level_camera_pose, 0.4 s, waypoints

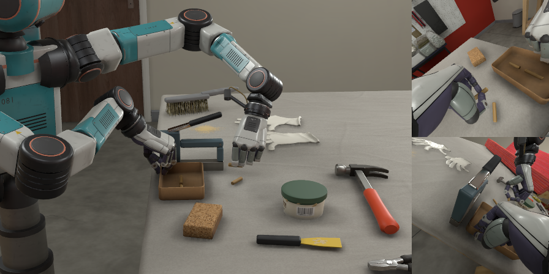R -119 564 1360, -1 98 17, 100 0 6, 0, tips 15 41 122, 24 55 121, 6 54 123, -8 28 65, -17 31 57. L 72 542 1307, -18 98 9, 22 -5 97, 0, tips 20 -38 104, 20 -54 103, 7 -32 70, -8 -29 64, -17 -31 56. Camera 595, 0 33 94, 100 1 0
R470641590499598517600500506000t500500500i500500500m500500500r500500500l500500500 L518636577482598509522495597000t500500500i500500500m500500500r500500500l500500500

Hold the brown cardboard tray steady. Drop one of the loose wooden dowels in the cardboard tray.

Rt502515494i499494498m499493496r500500499l501500501 L496637571476595519556498583000t500491494i501506496l501500501
